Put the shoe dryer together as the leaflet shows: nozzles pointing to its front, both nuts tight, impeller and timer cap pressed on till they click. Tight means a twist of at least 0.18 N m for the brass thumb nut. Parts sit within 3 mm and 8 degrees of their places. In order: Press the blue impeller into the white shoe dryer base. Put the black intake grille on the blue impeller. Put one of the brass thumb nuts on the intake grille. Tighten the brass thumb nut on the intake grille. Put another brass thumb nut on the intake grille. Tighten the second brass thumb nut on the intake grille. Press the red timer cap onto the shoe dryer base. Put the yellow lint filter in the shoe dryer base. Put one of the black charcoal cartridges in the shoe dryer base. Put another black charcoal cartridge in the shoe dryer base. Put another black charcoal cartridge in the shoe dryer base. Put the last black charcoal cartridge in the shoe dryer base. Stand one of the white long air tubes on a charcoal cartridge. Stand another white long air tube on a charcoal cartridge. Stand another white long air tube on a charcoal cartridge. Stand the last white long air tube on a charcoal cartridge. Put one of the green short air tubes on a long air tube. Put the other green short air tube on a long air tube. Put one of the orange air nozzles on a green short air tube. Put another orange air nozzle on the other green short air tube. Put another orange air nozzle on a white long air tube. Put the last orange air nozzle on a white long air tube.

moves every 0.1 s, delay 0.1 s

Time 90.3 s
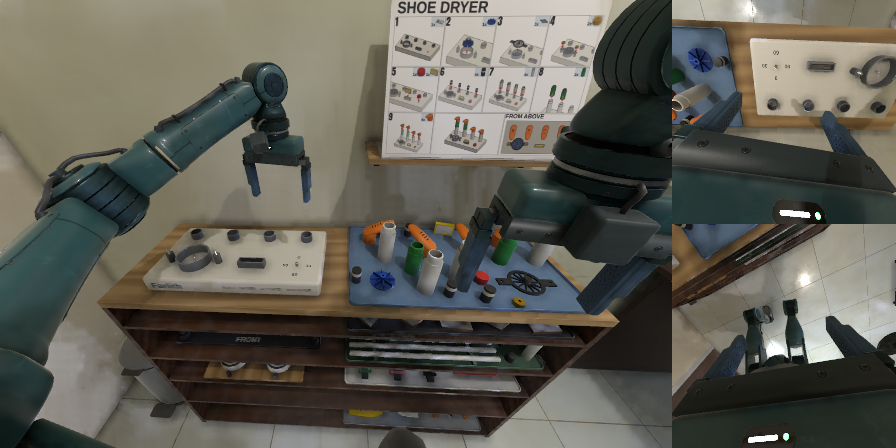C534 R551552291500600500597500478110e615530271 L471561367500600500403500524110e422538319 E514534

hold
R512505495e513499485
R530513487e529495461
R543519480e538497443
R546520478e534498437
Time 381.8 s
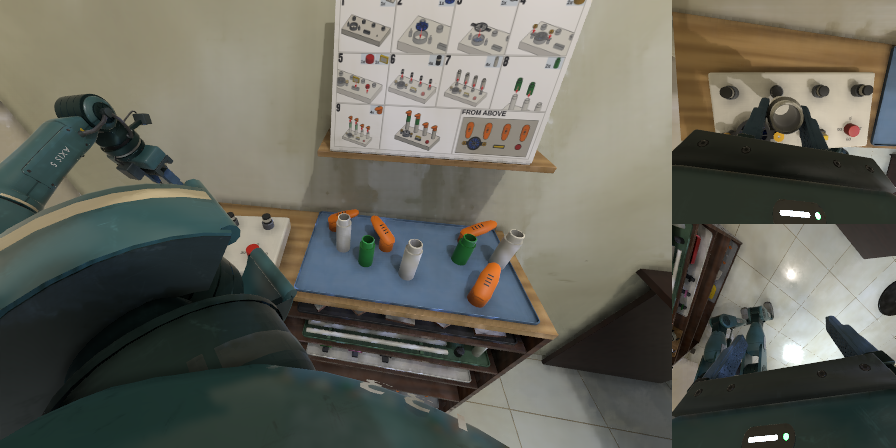C541 R608571202500600500566500425110e595538131 L394583382512592536596499471040e393554289 E549541

L449504516502501501500
L453508515501501501500
L463510511501501501500
L476510508
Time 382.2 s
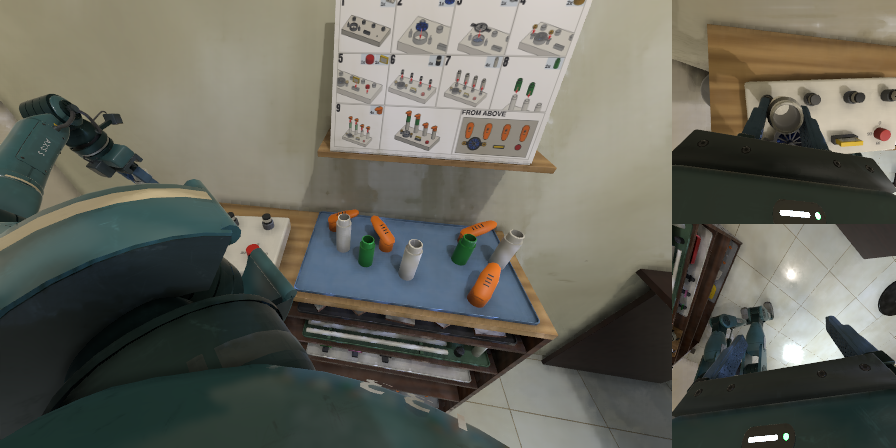C541 R608571202500600500566500425110e595538131 L372586389513592538595499469040e395550301 E549541

L488507505
hold
hold
hold
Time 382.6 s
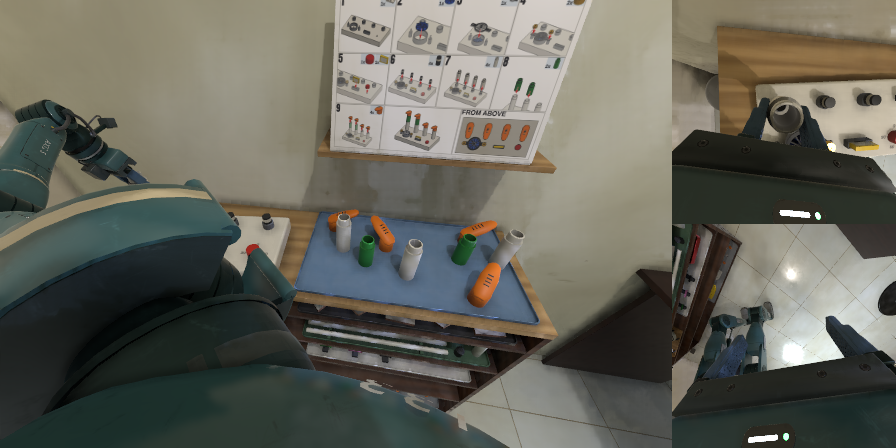C541 R608571202500600500566500425110e595538131 L368587390512592538595500469040e396550303 E549541

L500506500
L500512500500500499500
L500516500
L500516500
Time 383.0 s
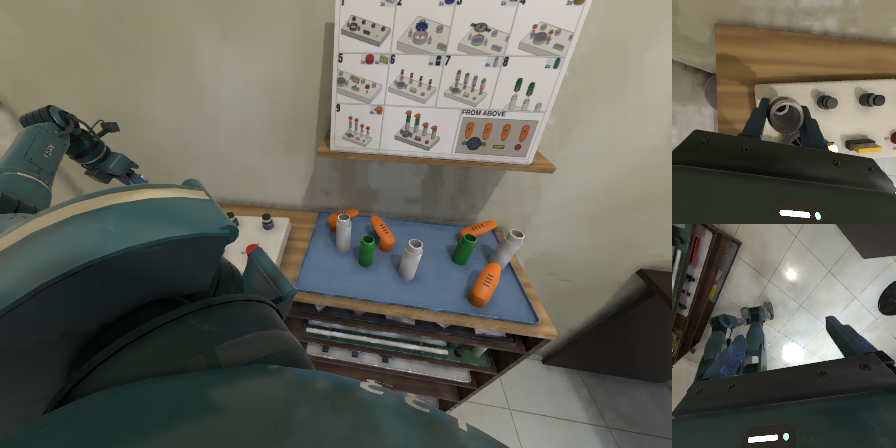C541 R608571202500600500566500425110e595538131 L368591390513591538595499469040e396551303 E549541

L500513500
L500510500
L500509500
L500510500
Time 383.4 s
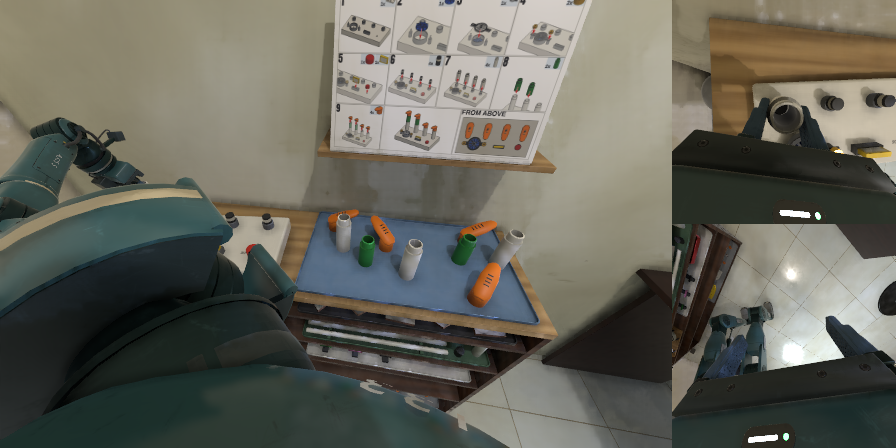C541 R608571202500600500566500425110e595538131 L368596390513592538595500469040e396553303 E549541

L500510500
L500509500
L500506500
L500503500
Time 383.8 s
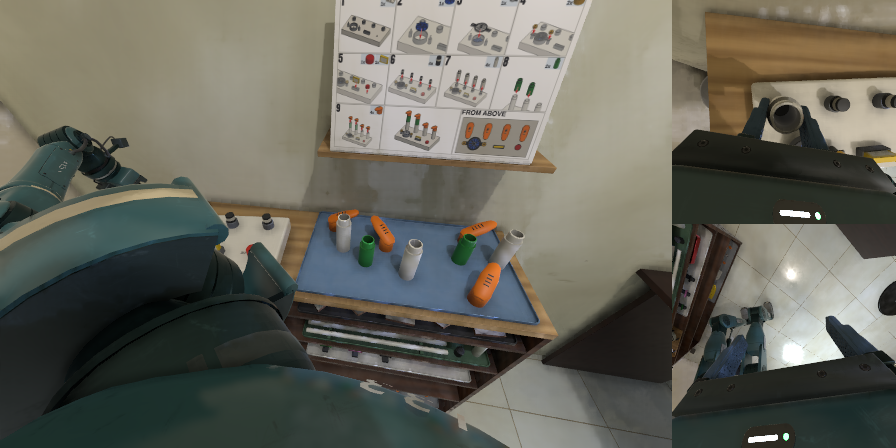C541 R608571202500600500566500425110e595538131 L368600390513591538595500469040e397554303 E549541

hold
hold
L500500500500500500515
L500499500
hold
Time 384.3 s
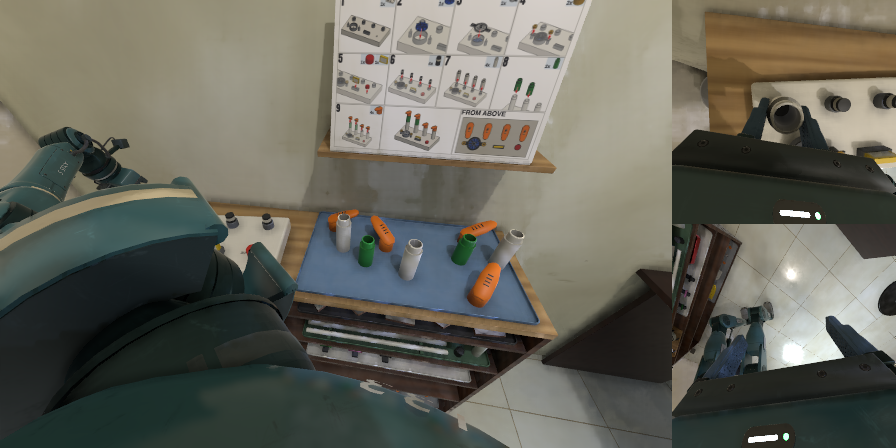C541 R608571202500600500566500425110e595538131 L368600390513591538595500469045e397555303 E549541

hold
hold
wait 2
L500490498e499500499
L499479496
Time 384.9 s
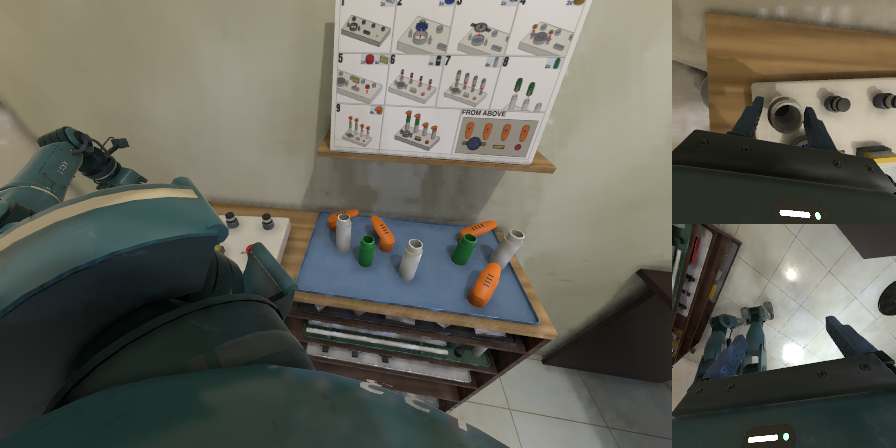C541 R608571202500600500566500425110e595538131 L368598390513591538595500469055e396554302 E549541

L497470494
L499468493
L505472492
L514477492500500500507
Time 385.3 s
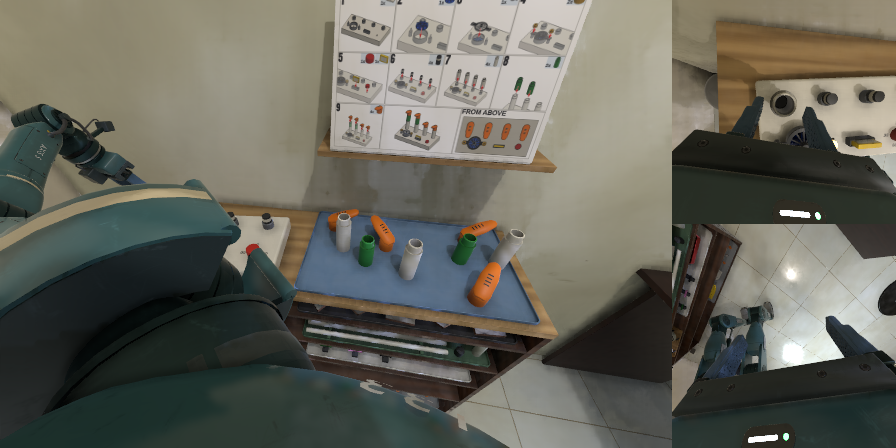C541 R608571202500600500566500425110e595538131 L369586387513591538595500469055e395550300 E549541

L529482490500501500500e495504481
L542487488e495508477
L551492486e496511476
L554497486
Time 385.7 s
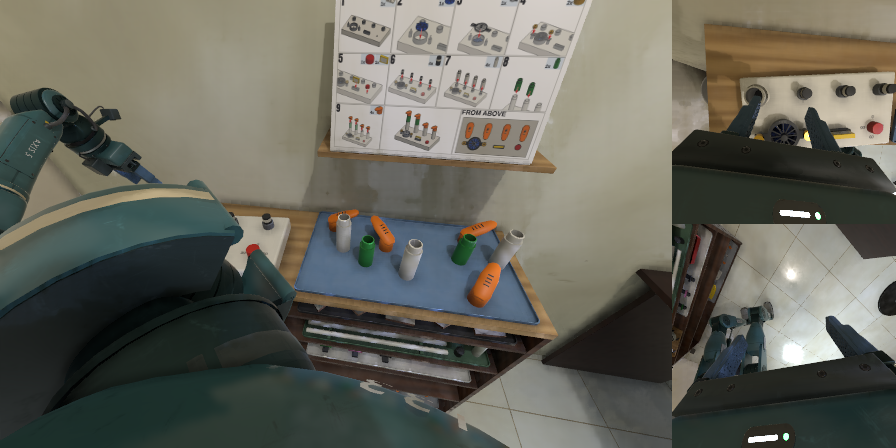C541 R608571202500600500566500425110e595538131 L384580382512592538595500468062e393552291 E549541

L557501487500501499500
L557503487499502499500e499506487
L557504487e500507492
L556504487e501507497
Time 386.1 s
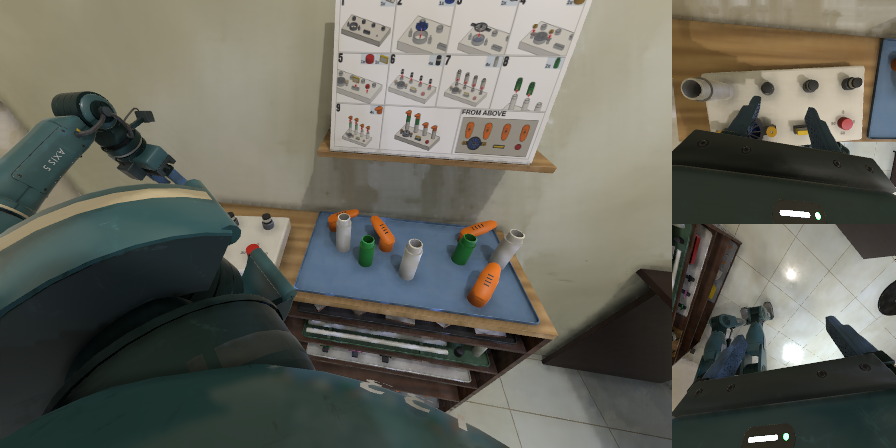C541 R608571202500600500566500425110e595538131 L408580376513592538594500467062e392555285 E549541

L556504488500501499500
L557504488500502499500
L556504488e501500508
L556505488e502500513
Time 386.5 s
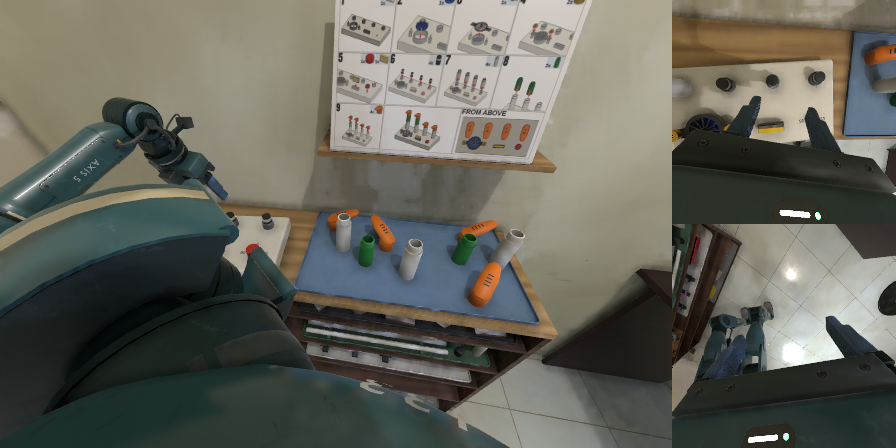C541 R608571202500600500566500425110e595538131 L428582372514592538594500466062e392556285 E549541

L556504488500501500500e503498518
L556504488500502500500e504495523
L556504487e505494527
L556505487e508492533
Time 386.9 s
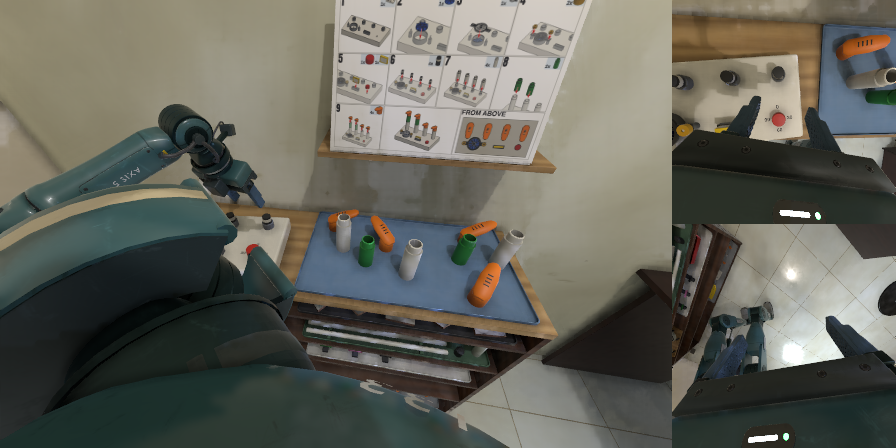C541 R608571202500600500566500425110e595538131 L455584365514592537593500464062e394554295 E549541

L555504488499501499500e512491539
L557504488
L556504488500501500500
L556504487500502500500
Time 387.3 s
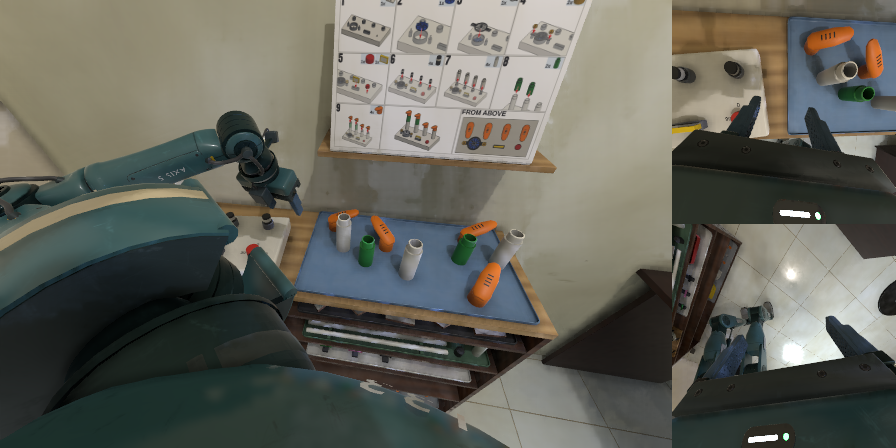C541 R608571202500600500566500425110e595538131 L478586360515592536593500463062e401549313 E549541

L555503487
L555504487
L556504487500501499500
L556504487
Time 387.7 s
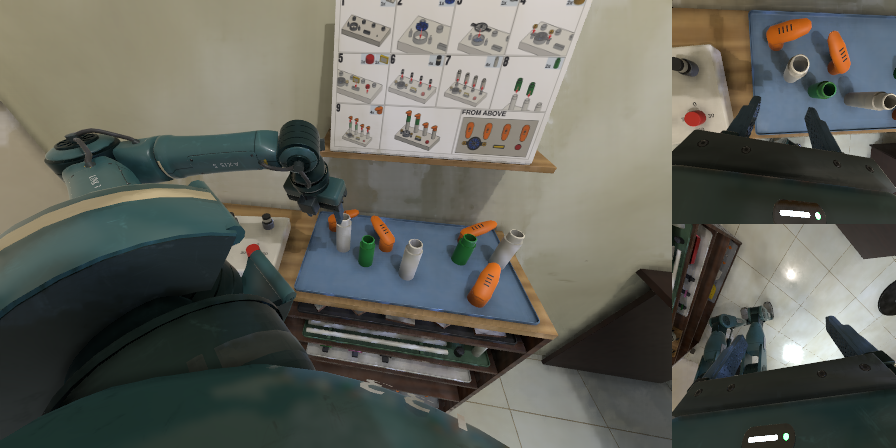C541 R608571202500600500566500425110e595538131 L501588355516592536592499461062e417541334 E549541

L556504487500501500500
L555505488500501500500e561484532
L556505488
L556505488500501499500
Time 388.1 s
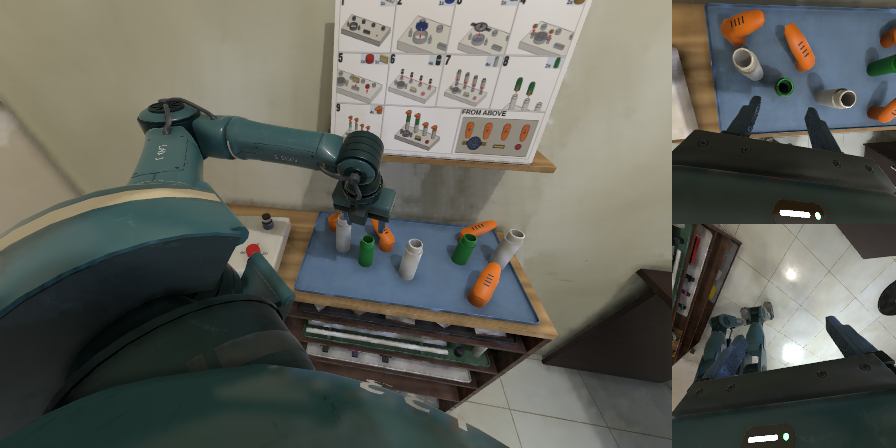C541 R608571202500600500566500425110e595538131 L522590350516592536592500460062e436536346 E549541

L554508488500502499500
L550510490
L538511493
L526510496
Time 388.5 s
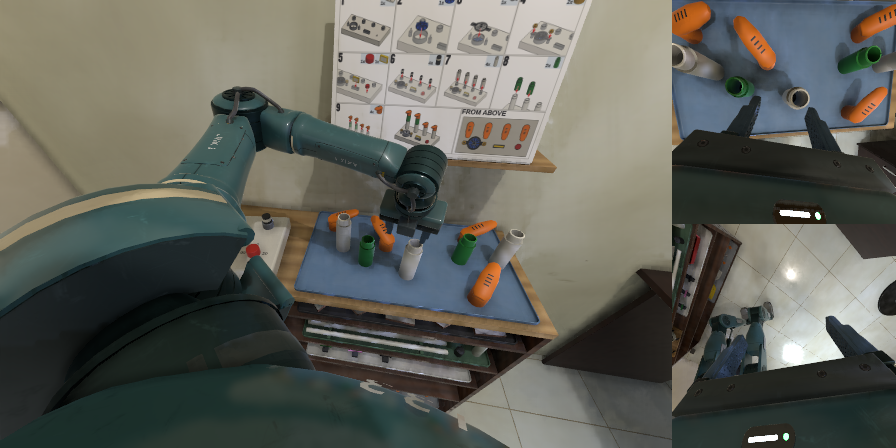C541 R608571202500600500566500425110e595538131 L543593345517592535591499459062e462533352 E549541

L512507498
L504502500
Le499497500
hold
